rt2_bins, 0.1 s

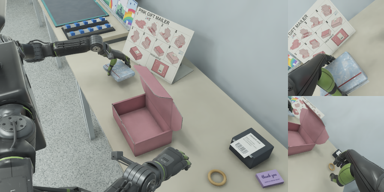R 425 -342 1007, 29 13 -95, 86 40 32, 29, tips 15 25 124, 21 69 125, 4 69 125, -13 70 121, -28 71 109. L 534 394 867, 2 2 -100, -99 -17 -2, 96, tips 16 18 120, 21 -108 123, 4 -106 125, -13 -105 122, -28 -101 104. Base. Camera 149 -746 1733, 32 68 -66, 90 -43 -1

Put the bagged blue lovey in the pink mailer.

0 128 128 128 128 128 128 177 128 128 128 128 128 128 128 128 128 128 128 128 128 128 128 127 127 129 128 128 128 4 128 128 128 128 128 128 128 128 128 128 128 128 128 128 128 128 128 128
